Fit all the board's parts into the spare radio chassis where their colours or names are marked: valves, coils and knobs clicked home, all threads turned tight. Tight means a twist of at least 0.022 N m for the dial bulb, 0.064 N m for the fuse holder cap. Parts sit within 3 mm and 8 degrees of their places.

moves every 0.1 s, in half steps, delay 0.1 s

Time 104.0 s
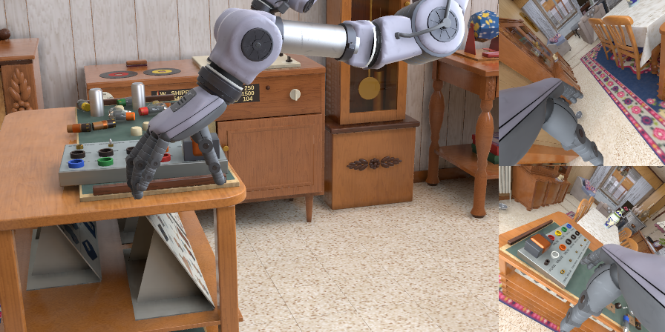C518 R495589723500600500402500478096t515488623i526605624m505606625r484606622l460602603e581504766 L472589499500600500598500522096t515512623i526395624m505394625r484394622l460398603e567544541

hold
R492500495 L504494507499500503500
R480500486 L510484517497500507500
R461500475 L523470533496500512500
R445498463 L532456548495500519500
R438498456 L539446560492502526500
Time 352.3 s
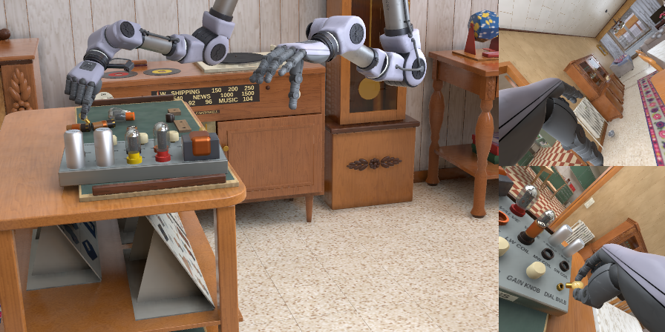C518 R394614708470592473500472404003t515533624i521559625m505544563r488543556l472541551e471586790 L512584622459580457563559551096t515512623i526395624m505394625r484394622l460398603e595590712

R501510483491460547500
R501514483489464547500
R501520483488468545500
R501524486488472542500
R500528488489480532500
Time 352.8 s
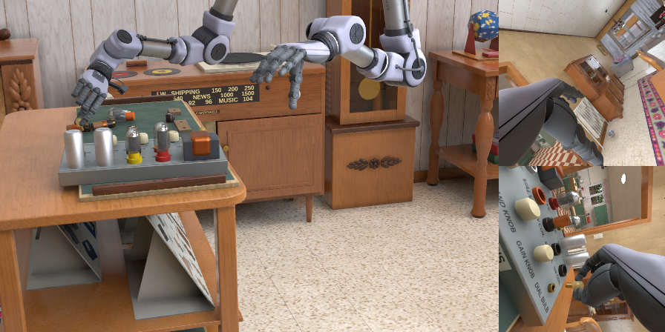C518 R393617702447570451544474414003t515533624i521559625m505544563r488543556l472541551e471586793 L512584622459580457563559551096t515512623i526395624m505394625r484394622l460398603e595590712

R499532494494490518500
R499526498498494508500t502508498i499493498
Rt502505499i500496499m500500501r500499501l500499501
Rm500500502r500499502l500499502
hold
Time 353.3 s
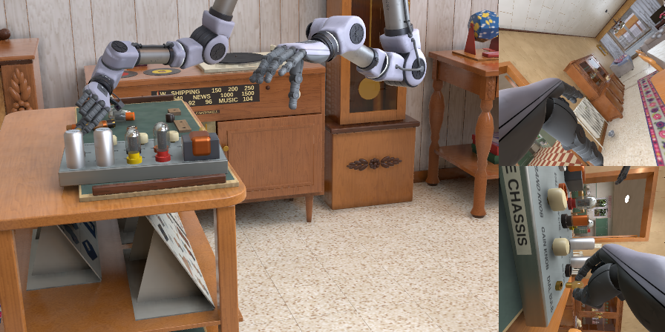C518 R393623701443561445554477419004t515533624i522560626m505544564r488543557l472540551e470586793 L512584622459580457563559551096t515512623i526395624m505394625r484394622l460398603e595590712

Rm500500502r500499502l500499502
R500504500498500504500
R497512499495500508500
R500512500
R500506500499502503500
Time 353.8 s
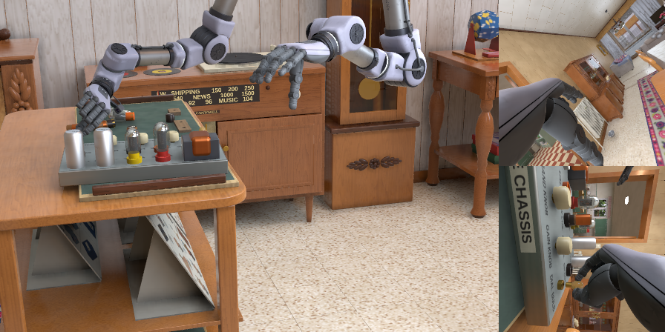C518 R392624701442558444555477419004t515533624i522560626m505544566r488542559l473539553e470586793 L512584622459580457563559551096t515512623i526395624m505394625r484394622l460398603e595590712

hold
hold
hold
R500508500
R501514497
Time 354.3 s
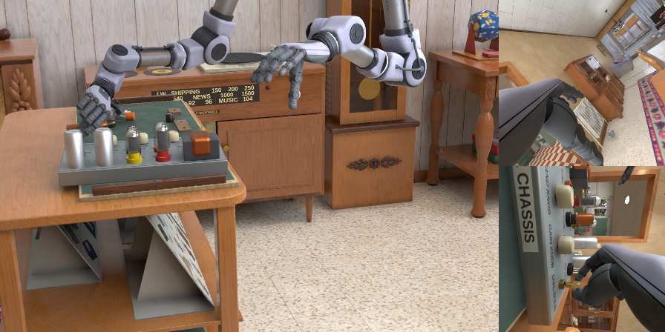C518 R392624701440557444554477419004t515533624i522560626m505544566r488541559l473539553e471586793 L512584622459580457563559551096t515512623i526395624m505394625r484394622l460398603e595590712

R501510497498498501500
hold
Rt501506498i499494498
Rt501507498i499493498
R499502498501502497500t501509497i499491497m500500499r500501499l500501499
R501502497501512497500t502510497m500500498r500501498l500501498
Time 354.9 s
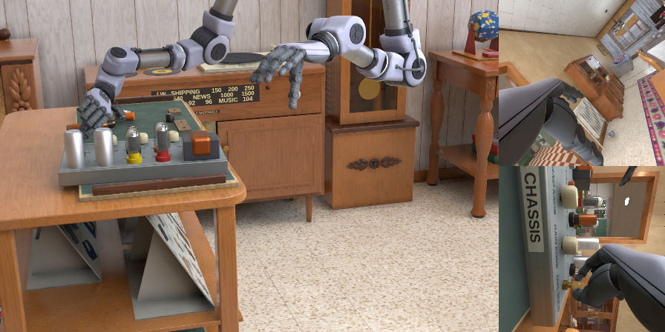C518 R392626701440557443555477420004t515533624i522559626m505544566r488541559l473539553e471586792 L512584622459580457563559551096t515512623i526395624m505394625r484394622l460398603e595590712

R502504496500524500500t502511497i499489496m500500497
R503504493500540500500r500501498
R505504492500552500500
R505504492500556500500
R503502493501554502500
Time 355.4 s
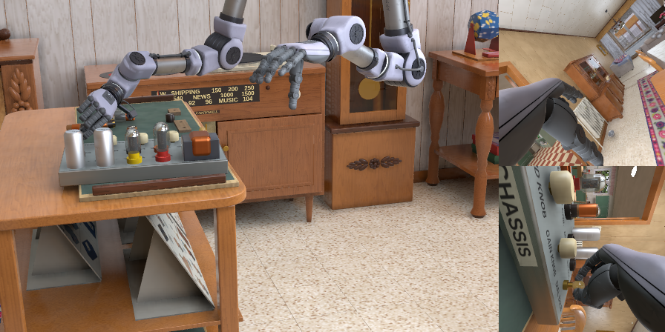C518 R393626700428558461531476408003t514534624i521559625m505544563r488543556l472540552e483590787 L512584622459580457563559551096t515512623i526395624m505394625r484394622l460398603e595590712

R501502495501548502500
R501502495501536502500
R501500495501524502500
hold
hold
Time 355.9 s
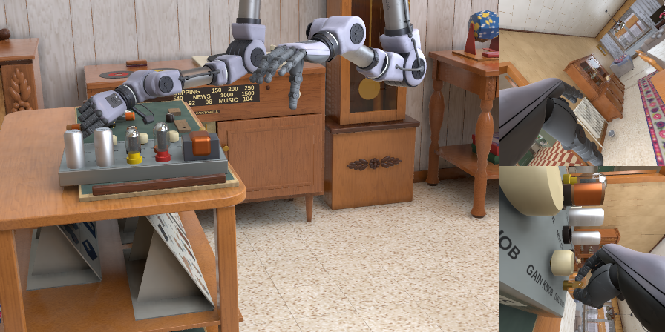C518 R393626700419558490495477403003t514534624i521559625m505544563r488543556l472540552e498591773 L512584622459580457563559551096t515512623i526395624m505394625r484394622l460398603e595590712

Rt504511496m500501500l500501499
Rt504507498i500494498
Rt502504499i500497499
Rt499500500i500499500m500499500l500499501
R502500499t499500500i500501500
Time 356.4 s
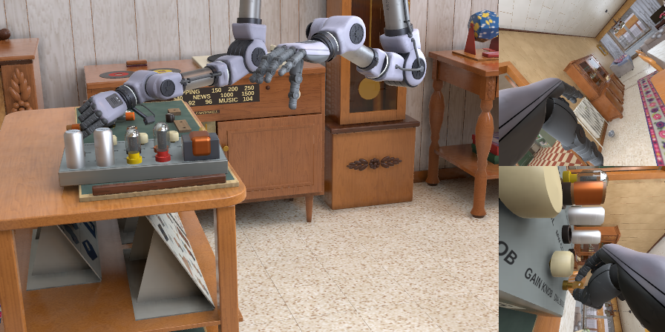C518 R393626700418557491494477403004t515533624i522559625m505545563r488543556l472541551e498591772 L512584622459580457563559551096t515512623i526395624m505394625r484394622l460398603e595590712

Rt500499500
Ri500501500
Rt500499500i500502500
R499488498t500495500i500505500m500500501r500499501l500500501
R500472500t501496500i500504500m500499505r500498504l500499503
R498460501505496497500m500500506r500498506l500499504
R497456499515492493500i500502500m500499507r500498506l500499504
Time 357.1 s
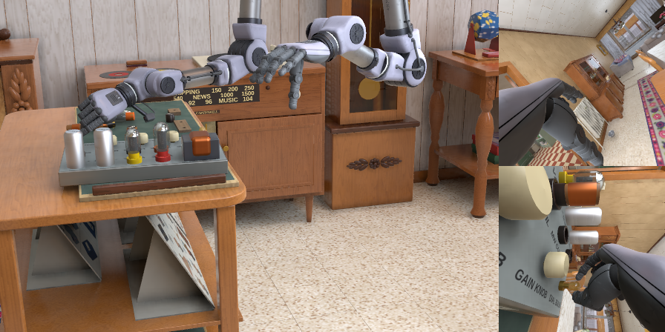C518 R393623700418557491494477403011t514528624i522564626m505544564r488542557l472539553e499591772 L512584622459580457563559551096t515512623i526395624m505394625r484394622l460398603e595590712

R496454498530486491500m500500506r500499505l500499504
R498458497544478492500m500500505r500499504l500499503
R499464498551470492500i500501500l500499503
R499472498551466492500
R497478499551462492500
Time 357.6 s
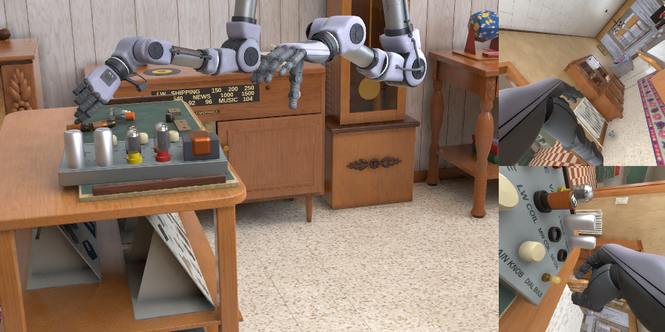C518 R393612700424564497511508401013t515527624i522566626m505543573r489540565l473538559e492590767 L512584622459580457563559551096t515512623i526395624m505394625r484394622l460398603e595590712

R498484497550458490500
R498490497547456488500
R497496499542454488500
R497502502541450487500
R496508500537448484500
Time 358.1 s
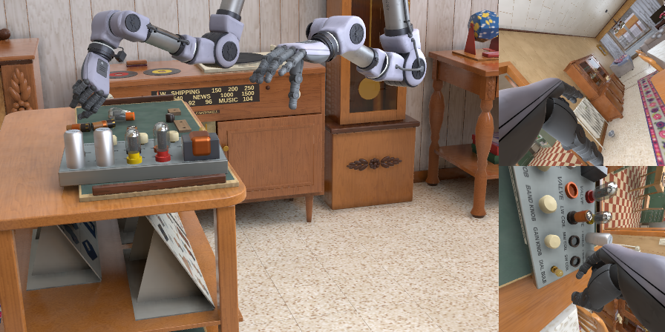C518 R393609699430571497549545425013t515527624i522566626m505544574r489540566l473537560e477583757 L512584622459580457563559551096t515512623i526395624m505394625r484394622l460398603e595590712

R496512500532448480500
R497518499530446480500
R496524500525446480500
R496530500523448477500
R496526500518456480500
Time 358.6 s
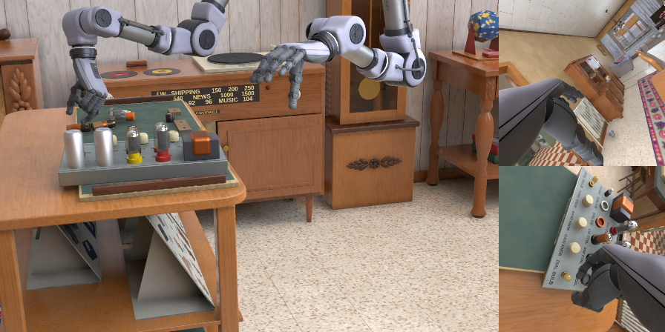C518 R392613699446584489583550475013t515527624i522566626m505544574r489540566l473537560e463573748 L512584622459580457563559551096t515512623i526395624m505394625r484394622l460398603e595590712

R497518499513470487500
R500512500509482492500
R502504499
hold
hold
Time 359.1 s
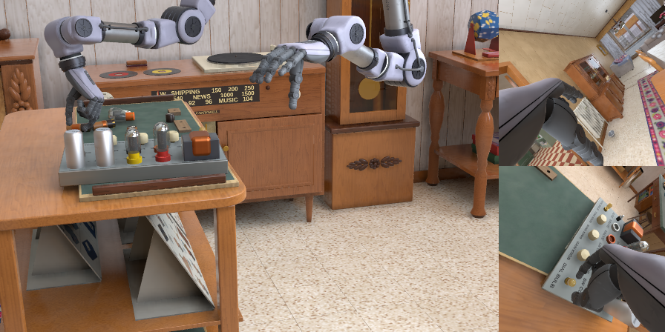C518 R392618699460591486591541503013t515527624i522566626m505544574r489540566l473537560e456565743 L512584622459580457563559551096t515512623i526395624m505394625r484394622l460398603e595590712

R500502500
R500510500
R500520500
R500526500
R498526501502502499500t501502500i500498500
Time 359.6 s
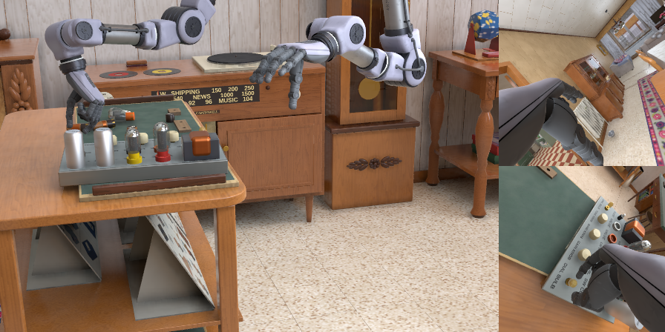C518 R392621699460591487591541502013t515527624i522566626m505544574r489540566l473537560e456565743 L512584622459580457563559551096t515512623i526395624m505394625r484394622l460398603e595590712

R498524501t501505500i500495500
R499516498
R500508500t500504500i500495500
R500502500t500504500i500501500
Rt500501499i500498499
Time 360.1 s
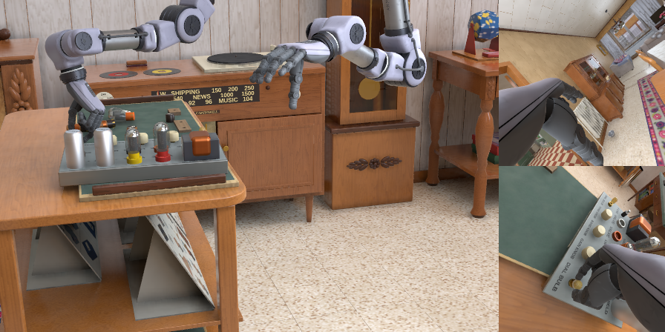C518 R392626699460591488591540502007t515531624i522563626m505544574r489540566l473537560e456564742 L512584622459580457563559551096t515512623i526395624m505394625r484394622l460398603e595590712

R499502498500502500500t500505499i499493498m500500499r500500499l500500499
R499502498500520500500t501508497i499488496m500500497r500500497l500500497
R500500496498544501500t501510497i499488496
R497500495499574503500t501510497m500500497r500500497
R496500493500596500500t502510497m500500497r500500497l500500498
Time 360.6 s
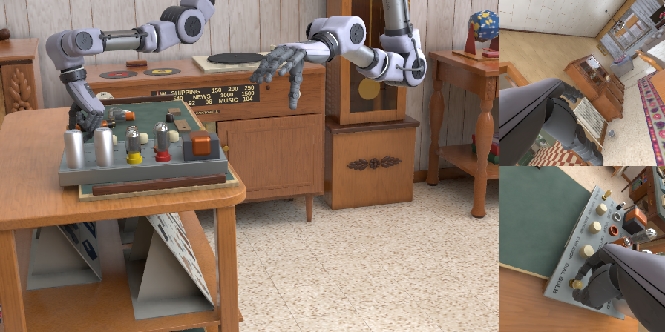C518 R392626699458591494590541487005t515532624i522561625m505544571r489540563l473537557e456565743 L512584622459580457563559551096t515512623i526395624m505394625r484394622l460398603e595590712

R493500493500606500500m500500497l500500498
R491500494500608500500m500500497r500500497l500500498
R492500495500610500500m500500497r500501497l500500498
R492500498499610503500
R491500501501610502500m500500497r500501498l500501498
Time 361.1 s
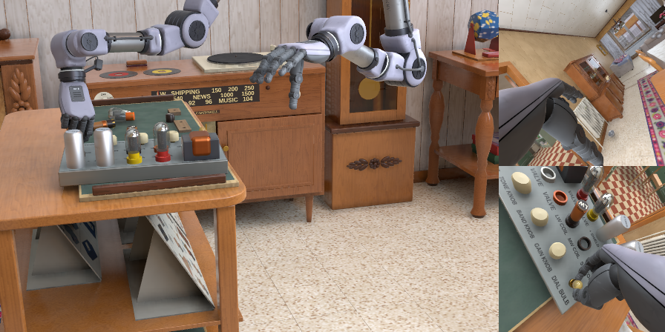C518 R391626699472591532540541418005t515533624i522561625m505544567r489540559l473537554e459568745 L512584622459580457563559551096t515512623i526395624m505394625r484394622l460398603e595590712

R491500501500606500500
R490500503500606500500
R493500504501610502500m500501498r500501499l500501499
R494500506501608502500
R495500508501610502500
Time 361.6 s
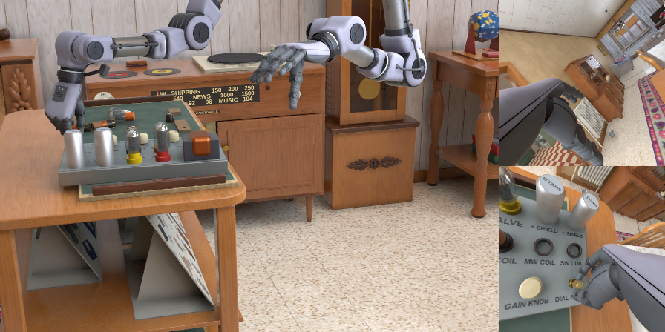C518 R391626700513591541451541423005t515533624i522561625m505544564r488541557l473538552e461569744 L512584622459580457563559551096t515512623i526395624m505394625r484394622l460398603e595590712

R498500508501608502500r500501499l500501499
R498500508500610500500
R501502509500610500500
R502500508502610499500
R504500507502608499500
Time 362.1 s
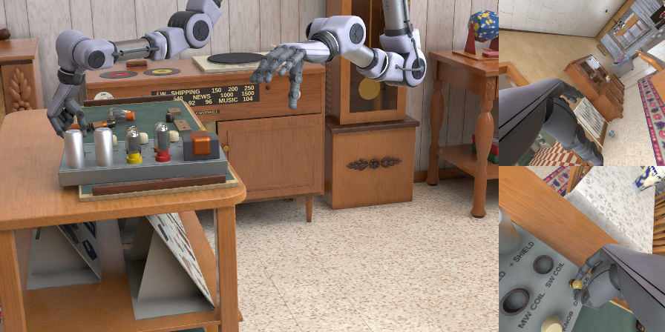C518 R391626701541591510409541504005t515533624i522561625m505545563r488543556l472540551e461568742 L512584622459580457563559551096t515512623i526395624m505394625r484394622l460398603e595590712

R504502507500608500500
R508500505500610500500
R508500505502610499500
R508500502502610499500
R509500499500608500500
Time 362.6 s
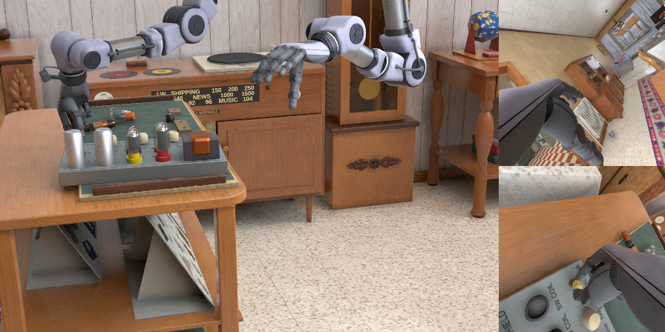C518 R392626701530591470457541580005t515533624i522561625m505545563r488543556l472540551e458564739 L512584622459580457563559551096t515512623i526395624m505394625r484394622l460398603e595590712

R509500499500608500500
R508500498499606498500
R507500496499582498500
R505500497500558500500
R501500497500530500500
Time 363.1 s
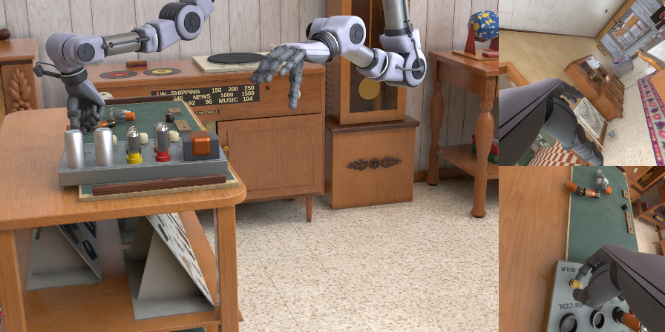C518 R392626700495591458535541584005t514533624i522561625m505545563r488543556l472540551e456562739 L512584622459580457563559551096t515512623i526395624m505394625r484394622l460398603e595590712

R499500498499510498500
Rt503510497
hold
Rt502508498i499492498
Rt501503499i500497499
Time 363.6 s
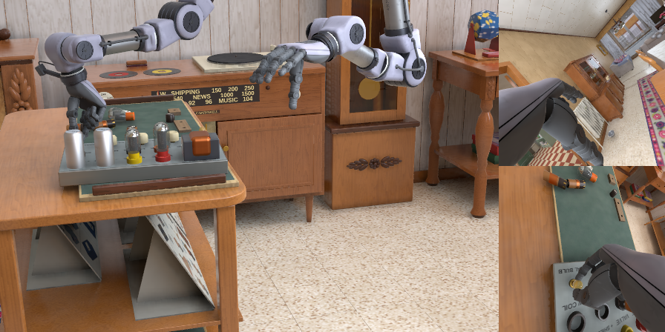C518 R393626700487591460551541576005t515533624i522561625m505545563r488543556l472540551e455561739 L512584622459580457563559551096t515512623i526395624m505394625r484394622l460398603e595590712

Rt499500500i500501500
Rt500499500
R500498500t500499500
Rt500498500i500500499
Rt500497500i500502500
Ri500502500
hold
Rt500499500m500499503r500499502l500499502
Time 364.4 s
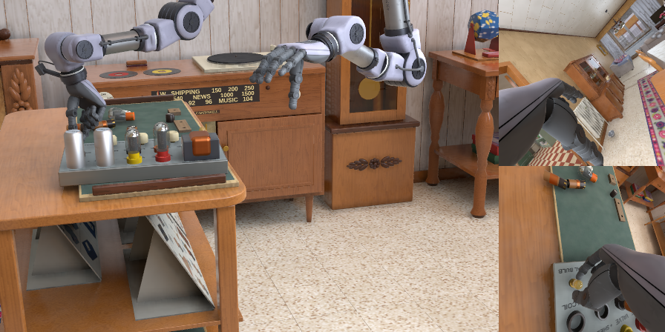C518 R392626700487591459551541576011t514529624i522565625m505545563r488543556l472540551e455562740 L512584622459580457563559551096t515512623i526395624m505394625r484394622l460398603e595590712

R500500500500496500500t500498500m500499507r500498506l500499504
R500500500500480500500i500501500m500498507r500498508l501498505
R498500501500458500500m500499507r500498506l500499505
R495500503500428500500m500500505r500499505l500499504
R492500502500402500500l500500503
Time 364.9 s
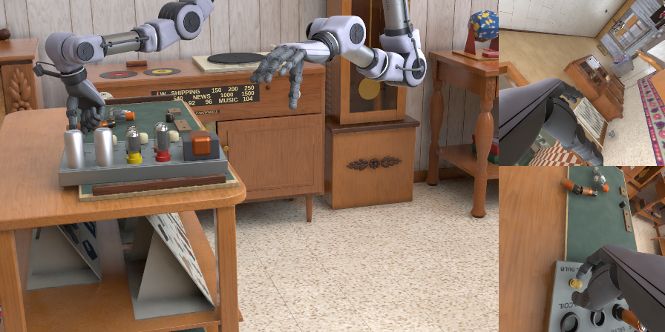C518 R393626700498591458532541586012t514527624i522566625m505543571r489540563l473538557e455562739 L512584622459580457563559551096t515512623i526395624m505394625r484394622l460398603e595590712

R493500500501394502500m500501502
R493502497501390502500
R493502497500390500500
R493500497500390500500
R494500494498390501500
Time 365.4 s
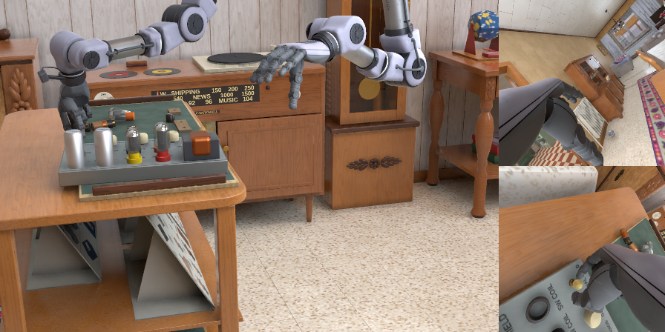C518 R392626701535591475444541572013t514527624i522566625m505544574r489540566l473538559e458563739 L512584622459580457563559551096t515512623i526395624m505394625r484394622l460398603e595590712

R496500493498390501500
R496500493500390500500
R499500494500392500500
R500500493498392501500
R502500492500390500500
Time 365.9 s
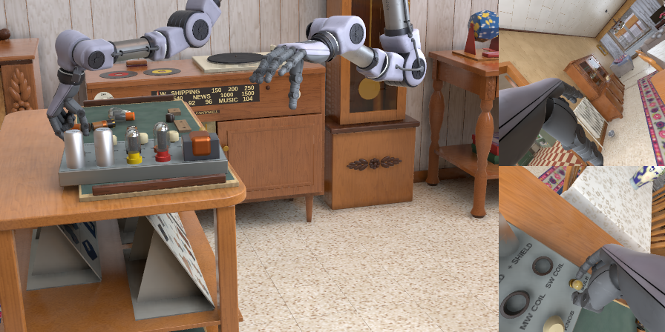C518 R391626700541590513409541498013t514527624i522566625m505544574r489540566l473538559e461567741 L512584622459580457563559551096t515512623i526395624m505394625r484394622l460398603e595590712

R503500493500392500500
R503500493500390500500
R505500497500392500500
R507500496499388498500
R508500498499392498500
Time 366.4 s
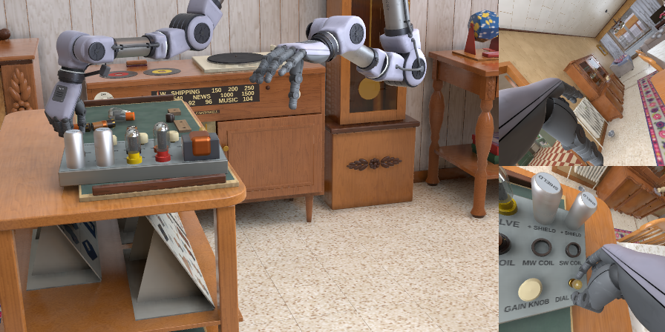C518 R391626700505590542464541416013t514527624i522566625m505544574r489540566l473538559e461570744 L512584622459580457563559551096t515512623i526395624m505394625r484394622l460398603e595590712

R507500500500394500500
R508500502500390500500
R508500502499392498500
R507500503501390497500
R505500504502394499500
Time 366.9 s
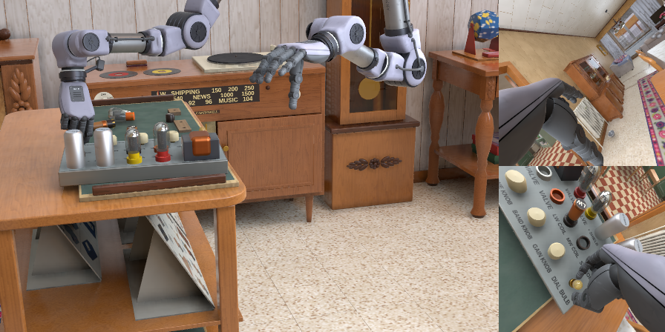C518 R392626699467591526553541426013t514527624i522566625m505544574r489540566l473538559e459569745 L512584622459580457563559551096t515512623i526395624m505394625r484394622l460398603e595590712

R502500503500414500500t501504500i500496500
R502500503500442500500
R501498502500470500500
Rt500503500i500501500
hold
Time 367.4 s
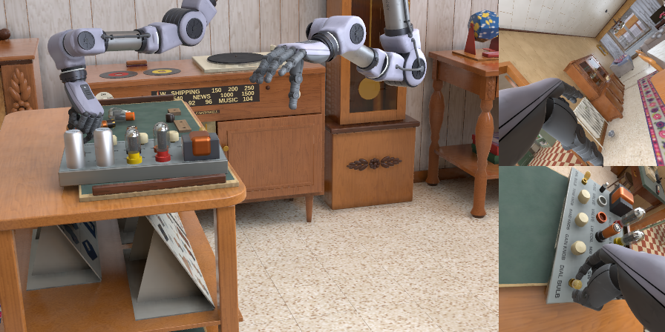C518 R392626699458590503585541467008t515531624i522564626m505544574r489540566l473538559e457566744 L512584622459580457563559551096t515512623i526395624m505394625r484394622l460398603e595590712

R500500500500504500500t500502501
R499502498500522500500t500503500
R499502498500544500500t500504500
R498500497500574500500t500502499i500497499
R495500496500598500500t501506498i499493498m500500498r500501498l500500499
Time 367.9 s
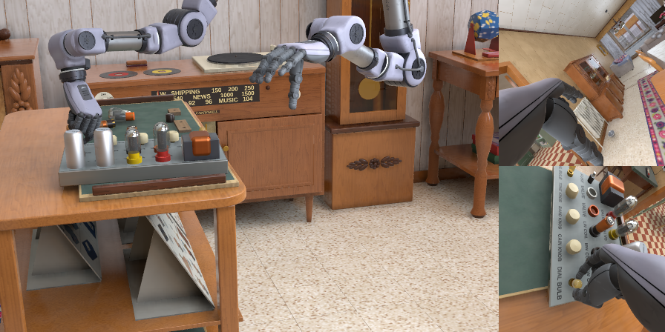C518 R391626699460590514575541448006t514533624i522565625m505544574r489540566l473538559e457567744 L512584622459580457563559551096t515512623i526395624m505394625r484394622l460398603e595590712

R495502496500606500500t501508497i499491497m500500497r500500497l500500497
R493502497500608500500t501509497m500500497
R493500500500610500500t502510497i499491497m500500497r500500497
R493500500498610501500i499492498m500500497r500500497l500500498
R492500502499610503500m500500497l500500498
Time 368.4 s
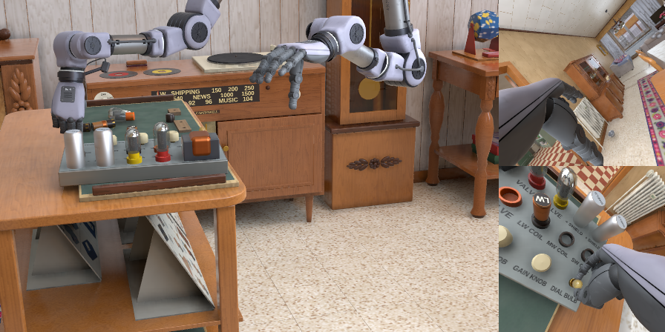C518 R391626699486590540506541409004t513534624i522563625m505544571r489540562l473538556e460569745 L512584622459580457563559551096t515512623i526395624m505394625r484394622l460398603e595590712

R493500504501610502500m500500497r500500497l500500498
R493500504500610500500i499491497m500500497l500501498
R496500505500610500500
R497500507501608502500t503510497m500500497r500501498l500501498
R497500507501610502500
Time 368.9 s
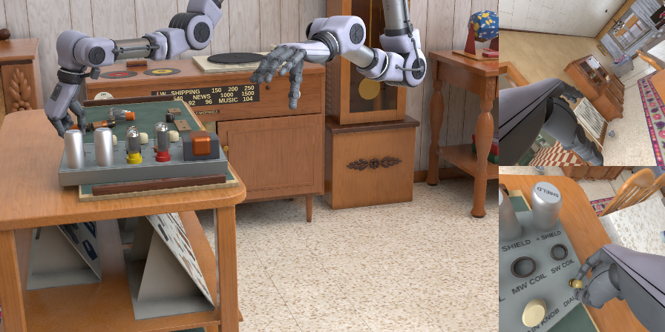C518 R391626700531590529419541458004t513534624i522562625m505544566r489540558l473539553e461569743 L512584622459580457563559551096t515512623i526395624m505394625r484394622l460398603e595590712

R500500507500608500500
R501500506500610500500i499492498m500501498r500501499l500501499
R503500505502610499500
R504500507502610499500
R506500506502612499500
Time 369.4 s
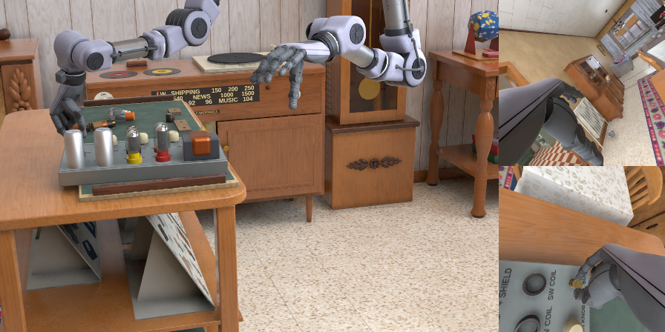C518 R391626701542591493417541539004t513534624i522562625m505545563r488542556l472540552e460566741 L512584622459580457563559551096t515512623i526395624m505394625r484394622l460398603e595590712

R507500503500608500500
R507500500500608500500
R507500500502610499500
R507500500501608497500
R508500498499604498500
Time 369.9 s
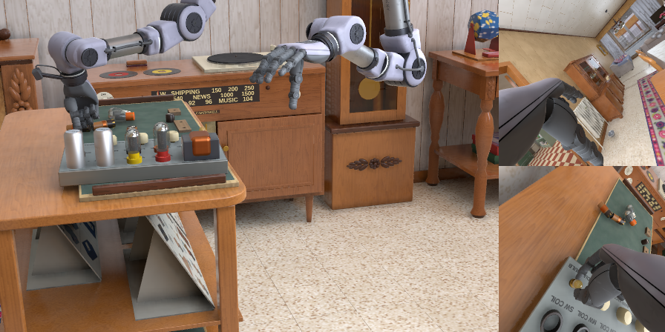C518 R392626700511591460501541591004t513534624i522562625m505545562r488542556l472540551e457562739 L512584622459580457563559551096t515512623i526395624m505394625r484394622l460398603e595590712

R505500497499586498500
R503500498499560498500
R502500499499530498500
hold
R500500500500500500500
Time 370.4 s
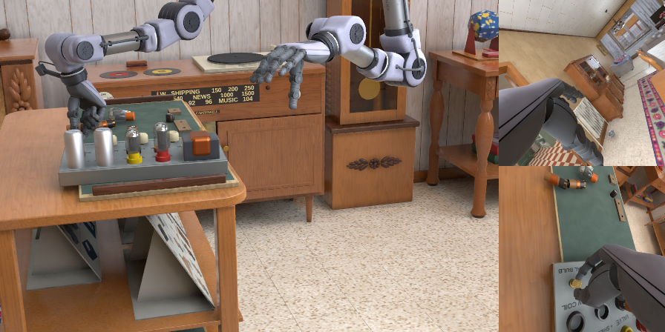C518 R393626700487591460551541576004t513534624i522562625m505545562r488542556l472540551e455562739 L512584622459580457563559551096t515512623i526395624m505394625r484394622l460398603e595590712

R500500500500500500500
Rt504510497i499491497r500501499
Rt503507498i499493498
R500502500t501503499i500498499r500501500
Rt499500500i500501500r500499501
Rt500499500
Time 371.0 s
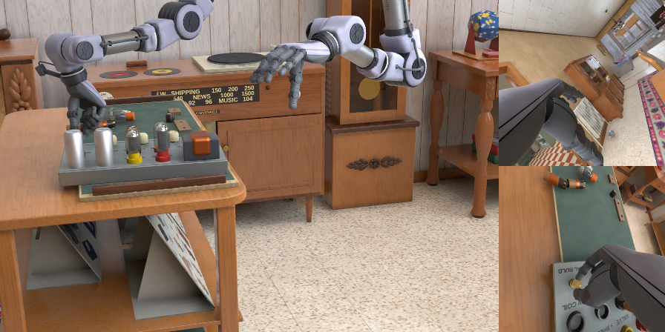C518 R393626700487591460551540576005t514533624i522562625m505545562r488543556l472540551e455561739 L512584622459580457563559551096t515512623i526395624m505394625r484394622l460398603e595590712

R500502500i500501500
Rt500499500i500501500
Rt500498500i500503500
Rt500498500
hold
Rt501497500m500499505r500499504l500499503
Rt501497500m500498507r500499505l501498505
Rt501497500m500498508r500498506l501498506
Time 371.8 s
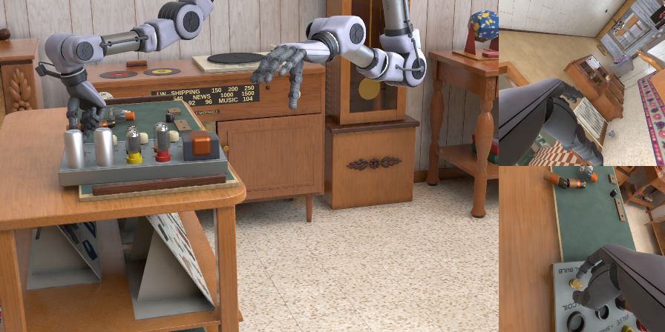C518 R393627700488591460551541576011t514529624i522566625m505544565r488541558l472539553e455561739 L512584622459580457563559551096t515512623i526395624m505394625r484394622l460398603e595590712

R500500500500496500500t501498500m500500506r500499505
R498500501500480500500m500501505r500500504l500500503
R497500502500458500500r500500503l500500502
R494500501500428500500
R494500501500402500500m500500501
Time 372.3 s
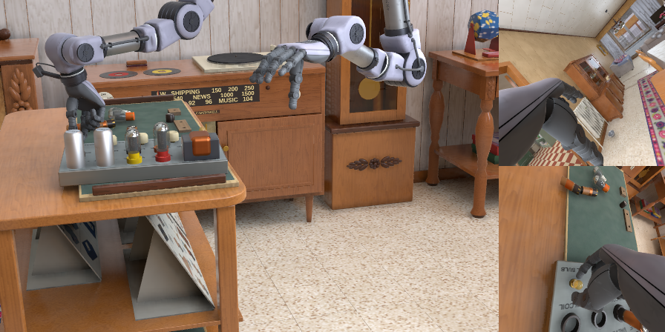C518 R392627700494591458538541583013t515527624i522566625m505544573r489540565l473538559e455561739 L512584622459580457563559551096t515512623i526395624m505394625r484394622l460398603e595590712

R493500500500392500500
R493500500500392500500
R493500497500390500500
R494500494498390501500
R494500494498392501500
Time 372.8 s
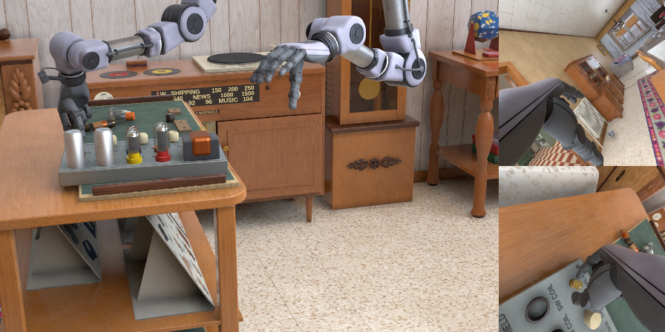C518 R392627701535590476444541572013t515527624i522566625m505544574r489540566l473538559e457563739 L512584622459580457563559551096t515512623i526395624m505394625r484394622l460398603e595590712

R495502496500392500500
R496500493500392500500
R499500491498390501500
R500500493498390501500
R501500495500390500500
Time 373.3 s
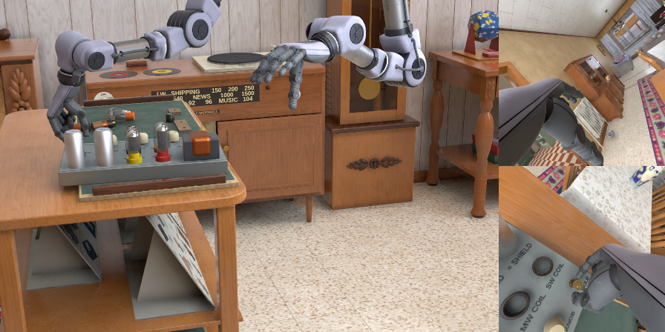C518 R391627700541590513409541499013t515527624i522566625m505544574r489540566l473538559e461567741 L512584622459580457563559551096t515512623i526395624m505394625r484394622l460398603e595590712

R503500493500390500500
R505500492498388501500
R506500494499390498500
R507500496500390500500
R505500497500392500500
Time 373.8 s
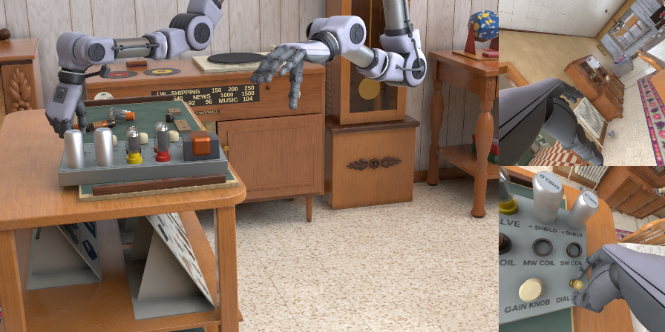C518 R391627699506590542464541416013t515527624i522566625m505544574r489540566l473538559e461569744 L512584622459580457563559551096t515512623i526395624m505394625r484394622l460398603e595590712

R507502500499390498500
R508500502499390498500
R507498503500388500500
R507500503500392500500
R505500504500396500500
